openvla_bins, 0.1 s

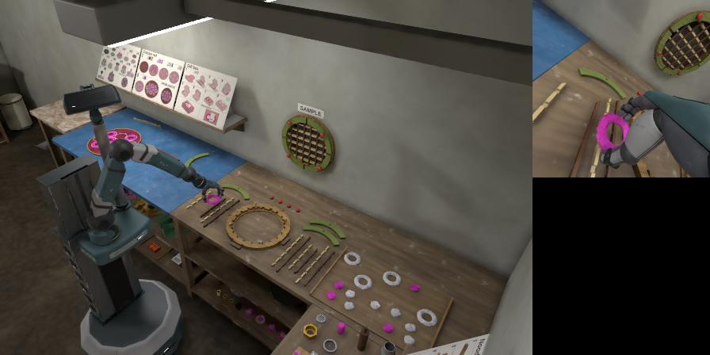R -286 108 2050, 0 81 59, 84 -32 43, 66, tips 16 7 125, 24 87 125, 6 88 125. Base. Camera 1393, -1 -81 -59

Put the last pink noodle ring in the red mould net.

128 128 128 128 128 128 137 128 128 128 128 128 128 128 128 128 101 128 128
